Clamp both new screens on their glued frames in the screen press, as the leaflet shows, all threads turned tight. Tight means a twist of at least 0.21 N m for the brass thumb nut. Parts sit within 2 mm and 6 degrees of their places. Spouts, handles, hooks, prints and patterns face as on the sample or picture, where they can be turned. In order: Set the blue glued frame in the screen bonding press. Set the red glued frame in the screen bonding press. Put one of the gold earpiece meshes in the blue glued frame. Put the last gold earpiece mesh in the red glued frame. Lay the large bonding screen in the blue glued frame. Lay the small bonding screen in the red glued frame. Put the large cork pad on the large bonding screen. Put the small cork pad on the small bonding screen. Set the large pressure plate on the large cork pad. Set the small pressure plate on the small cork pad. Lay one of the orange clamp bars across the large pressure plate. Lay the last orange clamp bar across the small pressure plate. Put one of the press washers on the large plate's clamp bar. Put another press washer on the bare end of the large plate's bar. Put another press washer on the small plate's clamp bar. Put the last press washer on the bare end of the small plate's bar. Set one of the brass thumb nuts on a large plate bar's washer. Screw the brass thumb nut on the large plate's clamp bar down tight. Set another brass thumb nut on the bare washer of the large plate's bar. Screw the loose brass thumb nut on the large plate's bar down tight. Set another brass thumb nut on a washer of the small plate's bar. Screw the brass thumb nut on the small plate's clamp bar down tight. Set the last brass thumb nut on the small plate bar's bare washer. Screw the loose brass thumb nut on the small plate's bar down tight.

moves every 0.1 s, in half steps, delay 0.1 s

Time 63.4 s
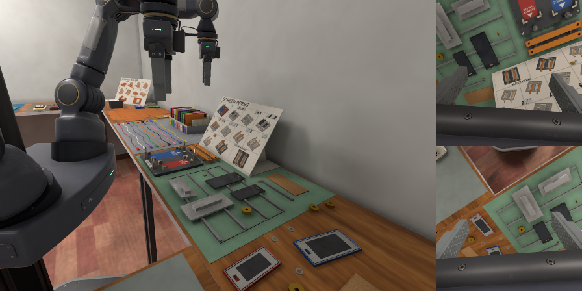C520 R475515364500600500485500599110e418446308 L490513447500600500485500599110e413451450

B520492582
B521492582
B520492580
B520492579
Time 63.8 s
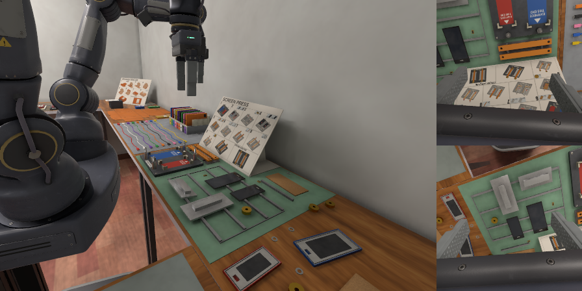C520 R483515385500600500462500592110e440446317 L478513469500600500462500592110e402451453

B519492576
B517493569
B515494564
B514495557
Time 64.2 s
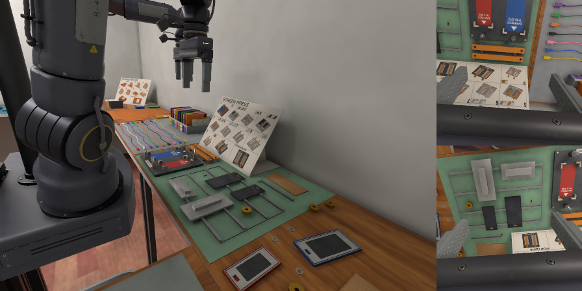C520 R485515405500600500442500582110e460446330 L462513486500600500442500582110e392451454

B512495549
B510495540
B507496530
B505498520
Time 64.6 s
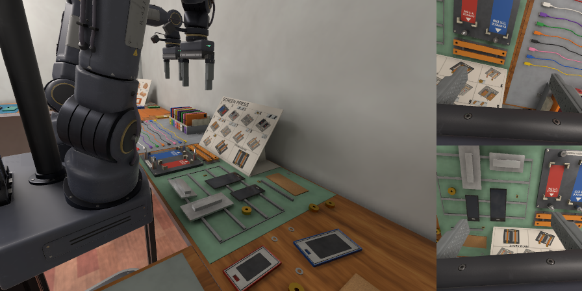C520 R485515418500600500432500573110e470446341 L450513495500600500432500573110e384451454

hold
hold
hold
hold
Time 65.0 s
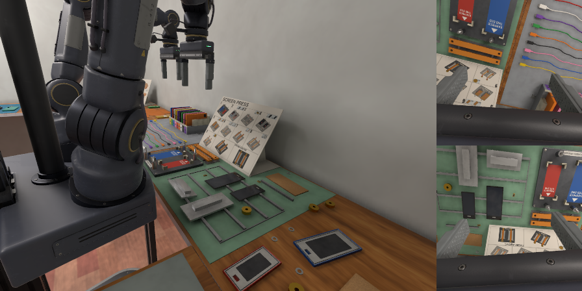C520 R484515421500600500430500571110e473446344 L448513497500600500430500571110e383451454

hold
R508506492 L492490500
R515514483500502500476 L480482501
R530528468 L454480506
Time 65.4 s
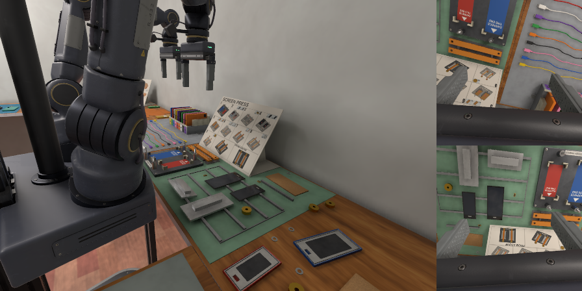C520 R486516420500600500430500572110e473446343 L447512497500600500430500571110e383451454

R546542456500504500500 L427486514
R561554443500508500500 L403490521
R571560438500510500500 L389496522
R575564434500510500500 L383500522
